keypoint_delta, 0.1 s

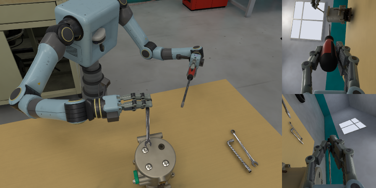R 30 510 551, 99 -3 17, 3 -94 -33, 5. L 262 670 949, -31 -10 -95, -3 99 -10, 30. Camera 824, 1 65 76, 100 -1 0

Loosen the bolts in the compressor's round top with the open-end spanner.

R498503503500495498500505502 L500499500501471503499529497
